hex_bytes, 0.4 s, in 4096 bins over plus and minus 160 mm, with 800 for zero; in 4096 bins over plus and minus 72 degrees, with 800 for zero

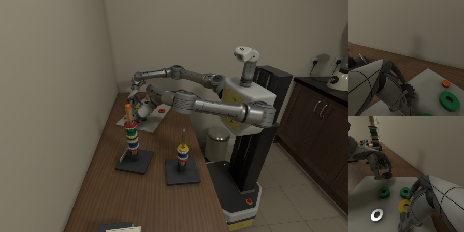R -266 657 1187, 40 87 -30, -60 0 -80, 22, tips 15 24 122, 17 77 124, 7 49 68, -11 46 61. L -240 657 1020, -40 87 30, 61 0 80, 27, tips 15 -20 123, 17 -79 124, 7 -49 67, -11 -47 60. Base. Camera 710, 1 52 85, 100 -2 0

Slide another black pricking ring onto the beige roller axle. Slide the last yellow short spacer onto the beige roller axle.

B8E9207BE801805801EE780080C7FF8008008008008008008008118036CA7F946D82F8007AFE27800800800800800800800800800800800800800800800
